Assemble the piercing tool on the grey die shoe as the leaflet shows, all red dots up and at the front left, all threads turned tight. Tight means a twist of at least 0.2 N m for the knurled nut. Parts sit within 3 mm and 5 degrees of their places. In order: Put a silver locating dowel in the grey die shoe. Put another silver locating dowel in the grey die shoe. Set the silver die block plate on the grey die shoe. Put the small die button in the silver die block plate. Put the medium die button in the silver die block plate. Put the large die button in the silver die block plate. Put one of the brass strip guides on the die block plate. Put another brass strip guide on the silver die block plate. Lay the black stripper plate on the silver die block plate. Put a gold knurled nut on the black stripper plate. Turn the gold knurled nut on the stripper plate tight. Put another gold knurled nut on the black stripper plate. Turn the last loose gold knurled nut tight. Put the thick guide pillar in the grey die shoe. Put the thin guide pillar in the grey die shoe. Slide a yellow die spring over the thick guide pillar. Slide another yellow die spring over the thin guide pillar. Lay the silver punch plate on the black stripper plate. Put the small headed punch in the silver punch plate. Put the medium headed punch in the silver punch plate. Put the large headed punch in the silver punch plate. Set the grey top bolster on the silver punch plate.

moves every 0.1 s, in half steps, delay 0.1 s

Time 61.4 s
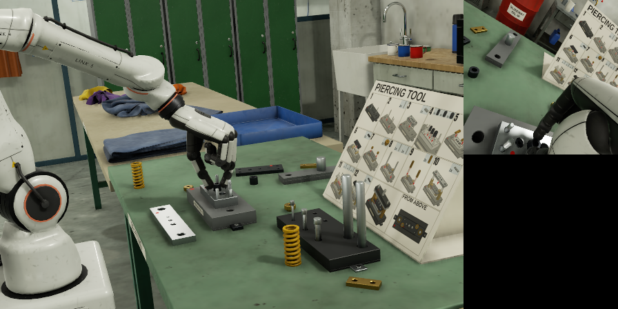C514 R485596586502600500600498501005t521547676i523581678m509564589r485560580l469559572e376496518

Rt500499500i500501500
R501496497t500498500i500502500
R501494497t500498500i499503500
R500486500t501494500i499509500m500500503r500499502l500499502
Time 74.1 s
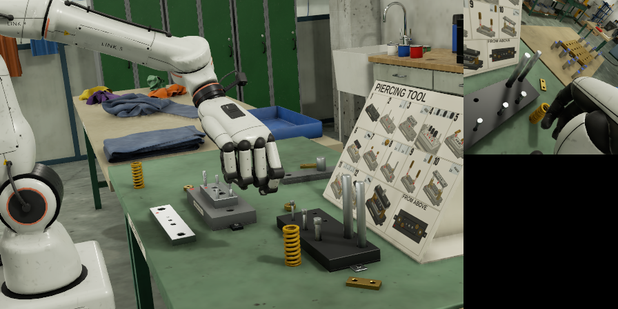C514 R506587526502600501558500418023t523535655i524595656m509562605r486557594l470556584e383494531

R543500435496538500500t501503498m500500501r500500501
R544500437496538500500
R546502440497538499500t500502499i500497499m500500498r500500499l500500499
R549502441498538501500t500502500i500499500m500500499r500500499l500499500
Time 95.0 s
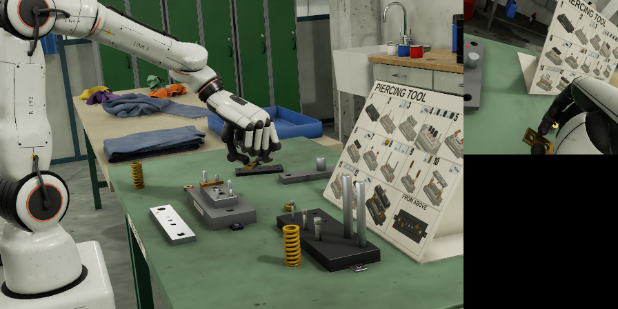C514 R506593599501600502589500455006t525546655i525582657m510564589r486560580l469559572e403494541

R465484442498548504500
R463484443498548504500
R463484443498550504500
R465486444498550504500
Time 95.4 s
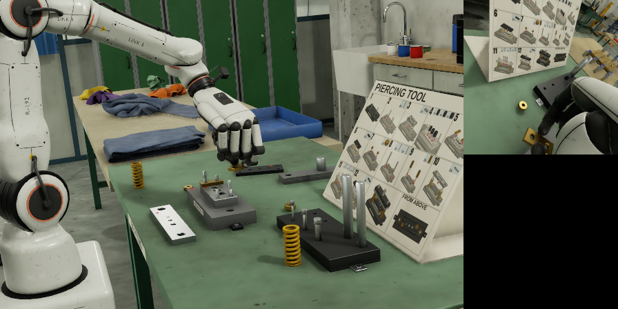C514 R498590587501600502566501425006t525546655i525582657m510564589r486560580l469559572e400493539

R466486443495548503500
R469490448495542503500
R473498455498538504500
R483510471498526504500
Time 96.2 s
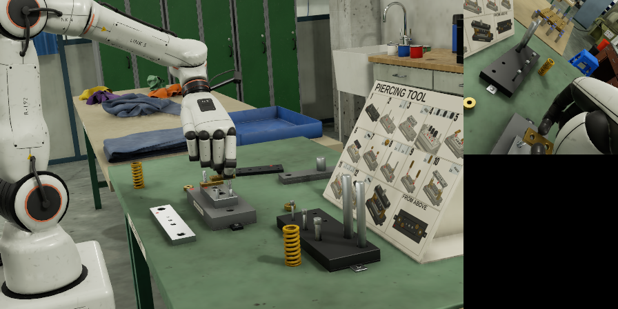C514 R489591572499600501529501404006t525546655i525582657m510564589r486560580l469559572e400493538

hold
hold
R501500497502500499500
R501502497502498496500
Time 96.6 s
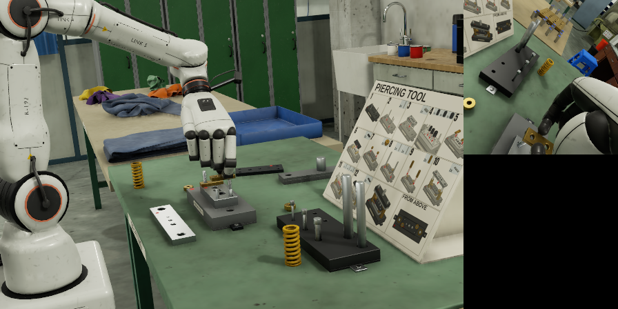C514 R489591572500600500529500404006t525546655i525582657m510564589r486560580l469559572e400493538

R499502498
R499502498
R499506498
R499510498
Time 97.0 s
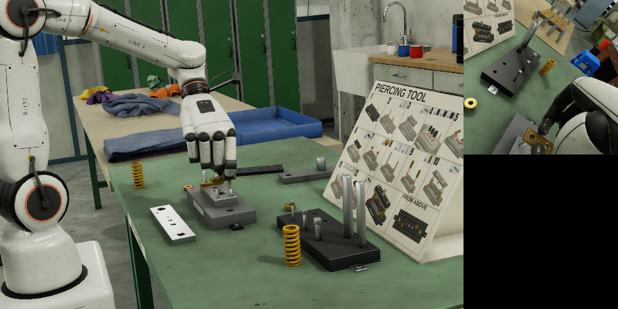C514 R489592572501600501530501404006t525546655i525582657m510564589r486560580l469559572e399493538

R499510498
R499508498
R502508499
R502510499
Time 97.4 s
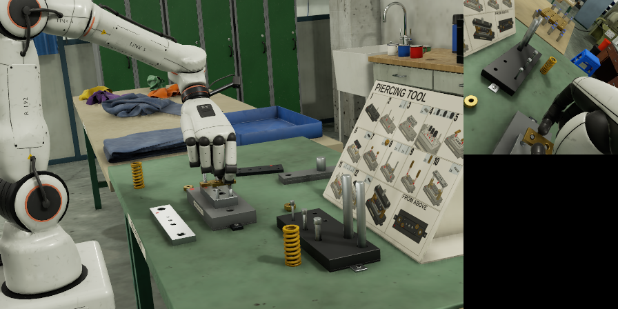C514 R489594572501600501530501404006t525546655i525582657m510564589r486560580l469559572e400493538

R499510498
R499510498
R499510498
R499510498
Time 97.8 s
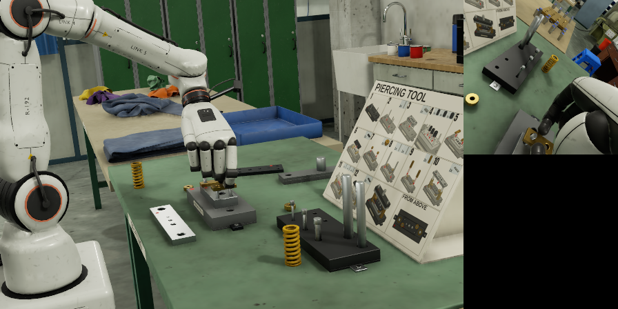C514 R489597572501600501530501404006t525546655i525582657m510564589r486560580l469559572e401493539

R499510498
R499510498
R499510498
R500510500
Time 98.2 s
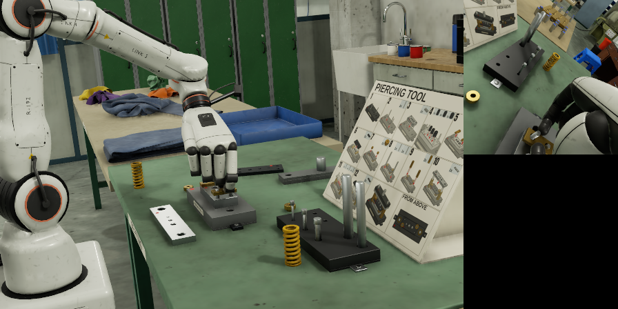C514 R489599572501600501529501404006t525546655i525582657m510564589r486560580l469559572e402493540

R500508500
R499508498
R501506497502500499500
hold
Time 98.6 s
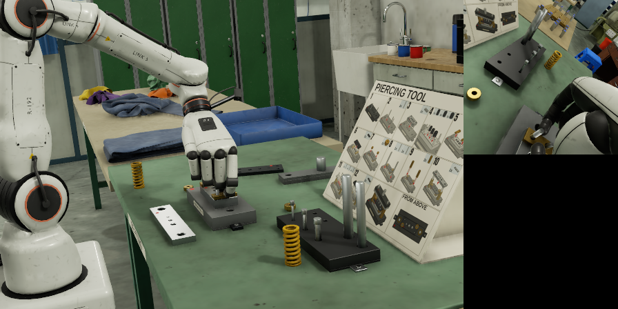C514 R489601572501600501529501404006t525546655i525582657m510564589r486560580l469559572e402493540

R499498498500500500500
hold
hold
hold
hold
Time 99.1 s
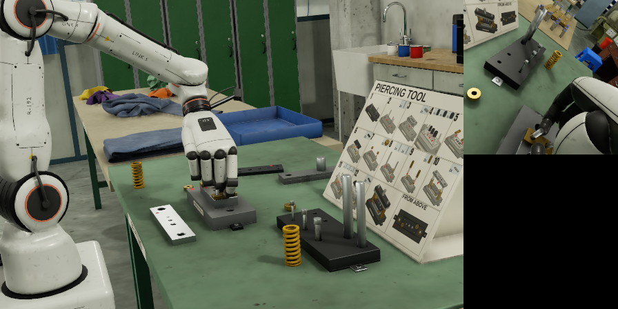C514 R489601572501600501529501404006t525546655i525582657m510564589r486560580l469559572e402493540

hold
Rt500508497i501492496
R502498499t500501499i500499499
R502496499t500499500i500501500
Rt500498500i500502500
R499496498t500497500i499503500
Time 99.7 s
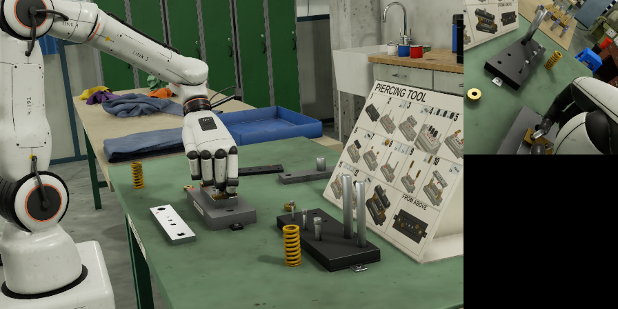C514 R489601572501600501529501404007t525545655i525583657m510564589r486560580l469559572e402493540

R499494498t500495500i499508500m500499505r500498503l500499502
R499484498t500492500i499511499m500499508r500498509l501497507
R499472498t500495499i499508499m499499508r500498508l501498505
R499458498t500498499m499500509l502497505
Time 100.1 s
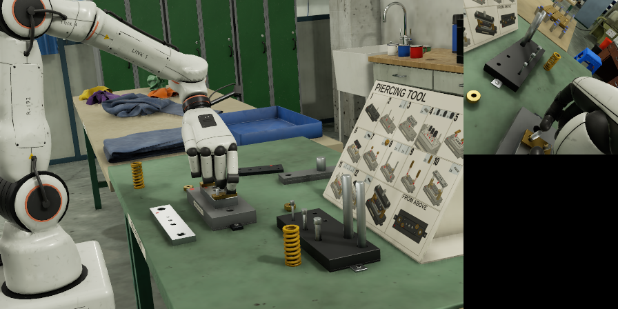C514 R489599572501600501529501404018t524539655i524593657m509562596r486558586l469557577e402493540

R499452498m500499508r500500503l501498504
R499460498m500500506r500500503l501498504
R499472498r500500503
R499488498r500500503l500500502
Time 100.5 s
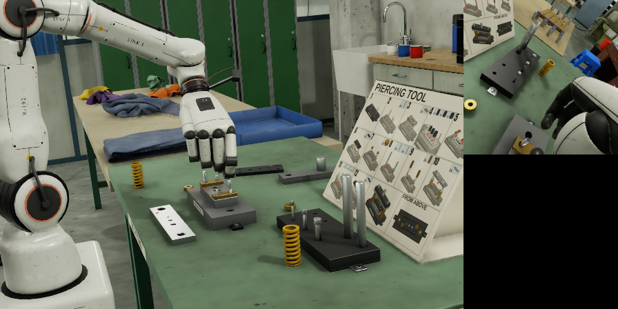C514 R489590572502600502529501404019t524538654i524595656m509562605r486557591l470555582e399493537

R500496500r500500503l500501502
hold
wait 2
Rt500497506i499506508
Rt500483518i497522519
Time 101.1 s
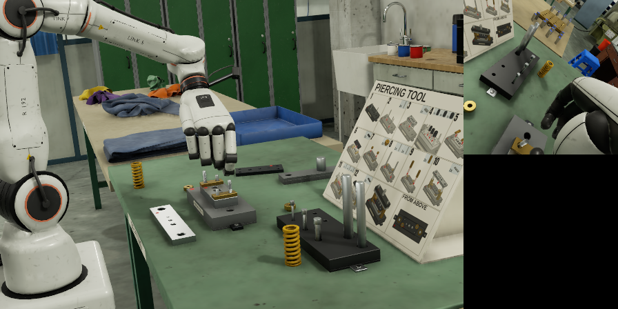C514 R489589573501600501529501404019t524538654i524595656m509562605r486557594l470555584e399493537

Rt499464522i496541520
Rt498455514i499539511
Rt498467503i501528500
Rt498484498
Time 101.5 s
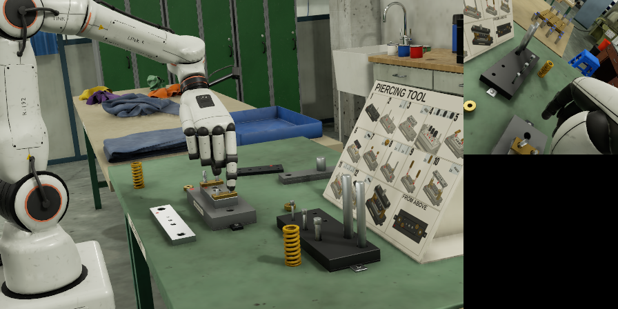C514 R489589573501600501529501404076t523502678i520637679m509562605r486557594l470555584e399493537

Rt499493498
hold
hold
R502486503500498500500
R504476511500494500500
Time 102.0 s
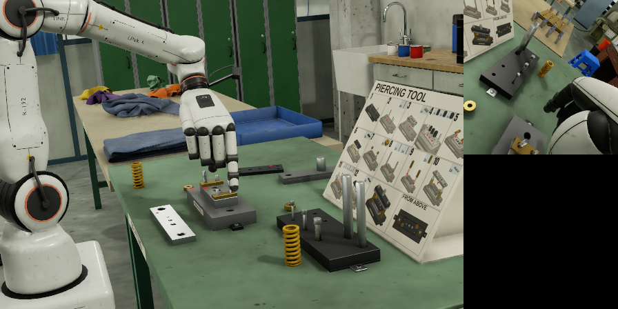C514 R489589573501600501529501404099t521484675i521647677m509562605r486557594l470555584e399493537

R510480536500484500500
R515490561500474500500
R520498581499466498500
R525500592499460498500
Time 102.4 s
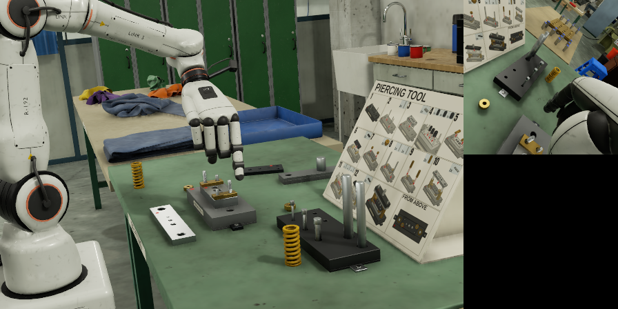C514 R491585580501600501540501409099t521484675i521647677m509562605r486557594l470555584e400493539

R525500597500458500500
R523500598502460499500
R522504596503460498500
R524508595503458498500
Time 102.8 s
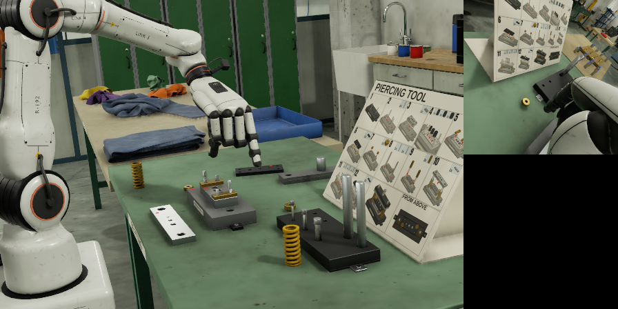C514 R497585601501600499566499425099t521484675i521647677m509562605r486557594l470555584e406495547

R525510597503458498500
R525514597503458498500
R523518593503458498500
R523520593503460498500
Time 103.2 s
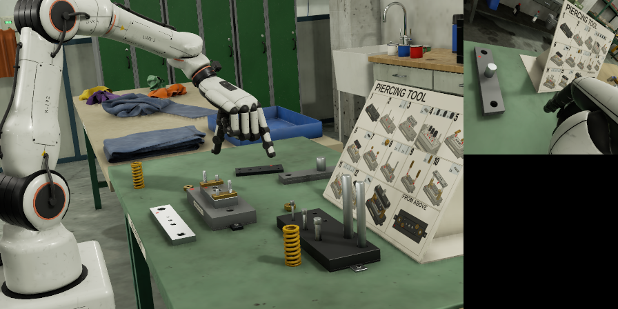C514 R502588623501600499586499449099t521484675i521647677m509562605r486557594l470555584e411497556

R525522592503460498500
R523524593503460498500
R522526592503460498500
R522526587504462500500
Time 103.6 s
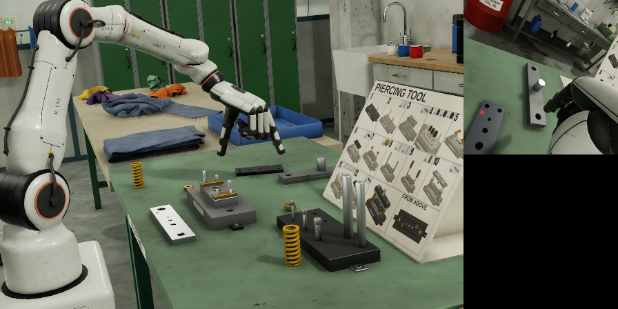C514 R508594644501600498597499477099t521484675i521647677m509562605r486557594l470555584e416502565

R518532569504470500500
R514538547503480498500
R506534522505490497500
R501524506
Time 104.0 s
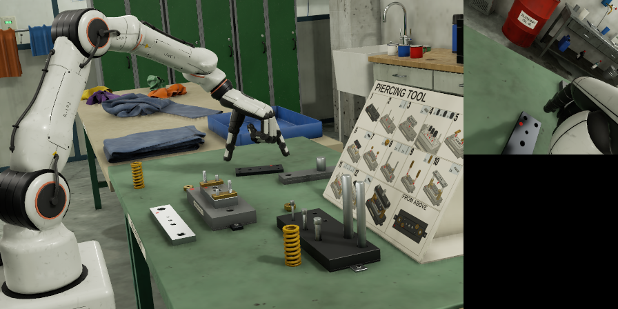C514 R512601660501600498600499500099t522484675i521647677m509562605r486557594l470555584e422507574

R501510497503498498500
hold
hold
hold
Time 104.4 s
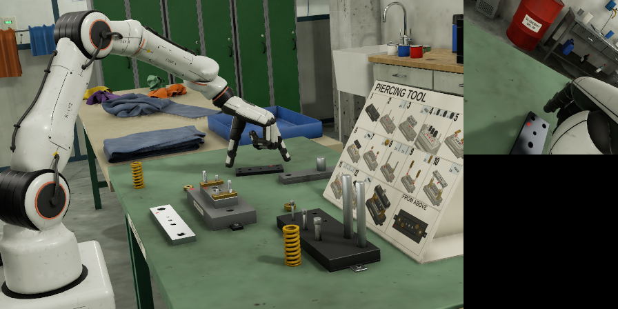C514 R512605661502600500600498502099t522484675i521647677m509562605r486557594l470555584e422508574

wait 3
R498496497
hold
hold
R499498498
R499500498
R499510498
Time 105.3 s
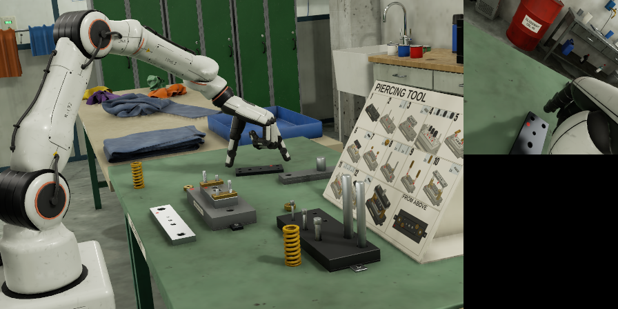C514 R512605661502600500600498502099t522484675i521647677m509562605r486557594l470555584e422507574

R497520499501500502500
R497524499
R499520498
R499512498
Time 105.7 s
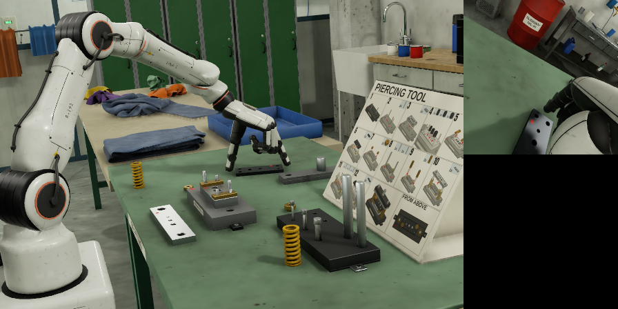C514 R512609661501600500600499502099t522484675i521647677m509562605r486557594l470555584e423508575

hold
hold
Rt500503501i500497501
Rt500505501i500495501
Ri500495501
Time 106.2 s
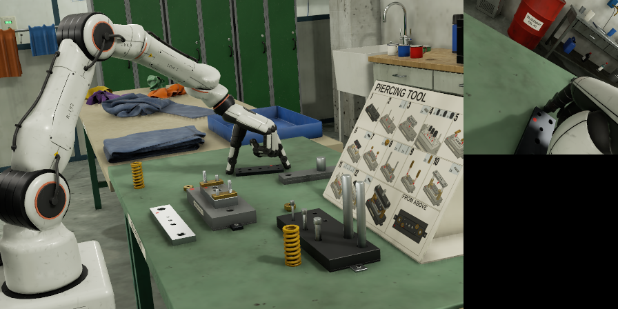C514 R512611661501600500600499502099t521484675i521646677m509562605r486557594l470555584e423509575

Rt500504501i500496500
Rt500508501i500499501
hold
Rt500504501
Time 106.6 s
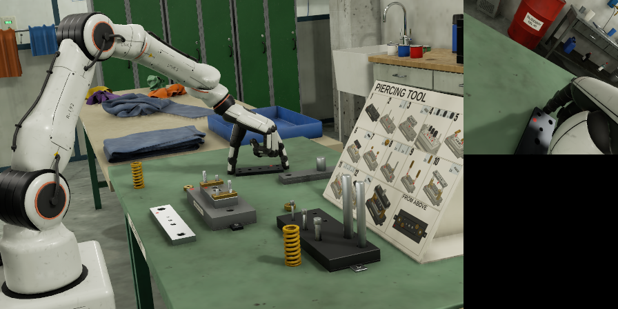C514 R512610661501600500600499502092t521489676i522643677m509562605r486557594l470555584e423509575

Rt500512503i500484503m500500498r500500498l500500499
Rt501527504i501470504m500500495r500500496l501501496
Rt501539504i501459503r500500496
R498500497t501540503i501461502m500500495r500500496l501501496
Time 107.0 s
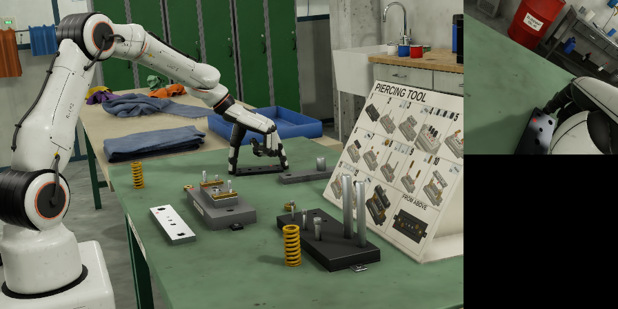C514 R512610661501600500600499502089t521491677i521640678m509562603r486557592l470556583e423509575

R498504497m500500496r500500496l501501497
R498506497m500500496r500500496l501501497
R498510497m500500496r500501496l500501497
R498512497m500500496r500501496l500501497
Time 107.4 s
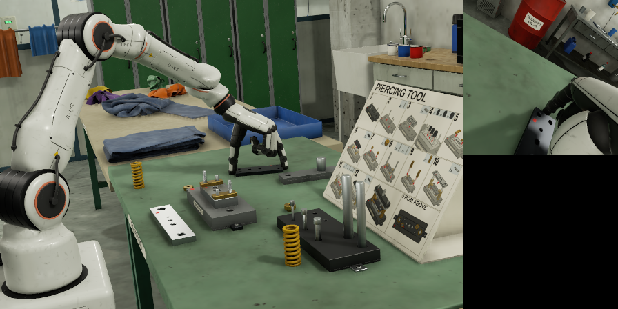C514 R512610661501600501600499502089t522491677i521640678m509562597r486557587l470557578e423509575

R498512497m500500496r499501496l500501497
Rm500500496r499501496l500501497
hold
Rm500501497r500502498l500501498
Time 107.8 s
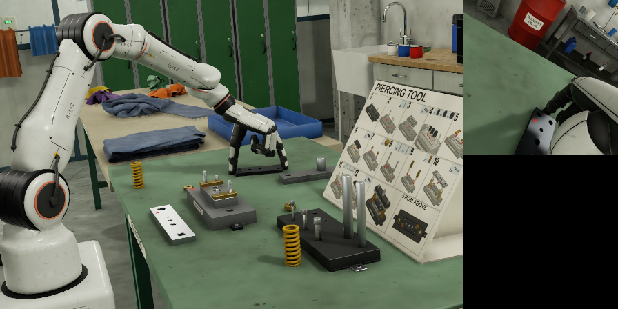C514 R512610661501600501600499502089t521491677i521639678m509562592r486558582l470559574e423509575

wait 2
R498514497t500520503i501481503
Rt501500500i500499500m500499501r500499500l500500501
R498516497t500499500i500501500
Rt500499500i500501500
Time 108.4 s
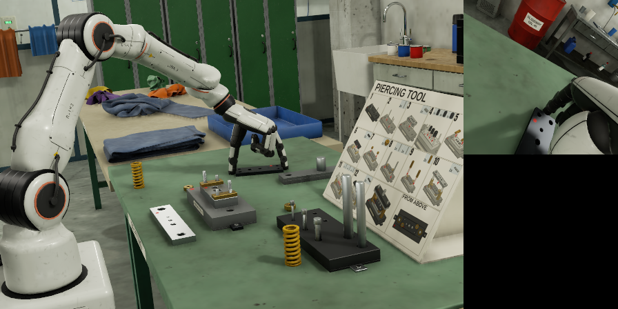C514 R512611661501600501600499502090t521490676i521640678m509563589r486560580l469559572e423509576

R498516497t500499500i500502500
Rt501498500
R497516495t501496499i501505499m500499506r500499505l500499502
Rt501495499i501506498m500499508l501497507
